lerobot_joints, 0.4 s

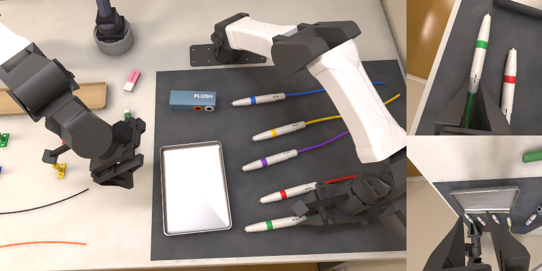R joints 44 39 56 54 74 -46, 432 85 118, 15 54 -83, -98 -2 -20, 42. L joints -28 55 57 75 66 69, 505 420 14, 11 -40 -91, -99 -15 -5, 17. Camera 672 244 758, -44 -2 -90, 3 100 -4
{"right_j1.pos": 44.2, "right_j2.pos": 39.4, "right_j3.pos": 55.8, "right_j4.pos": 54.5, "right_j5.pos": 73.9, "right_j6.pos": -46.0, "right_grip.pos": 56, "left_j1.pos": -28.3, "left_j2.pos": 54.6, "left_j3.pos": 56.5, "left_j4.pos": 74.5, "left_j5.pos": 66.4, "left_j6.pos": 68.6, "left_grip.pos": 22}

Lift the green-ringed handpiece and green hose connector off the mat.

{"right_j1.pos": 44.7, "right_j2.pos": 39.2, "right_j3.pos": 56.4, "right_j4.pos": 52.0, "right_j5.pos": 73.8, "right_j6.pos": -45.6, "right_grip.pos": 56, "left_j1.pos": -28.3, "left_j2.pos": 54.1, "left_j3.pos": 56.3, "left_j4.pos": 75.5, "left_j5.pos": 66.4, "left_j6.pos": 68.7, "left_grip.pos": 9}
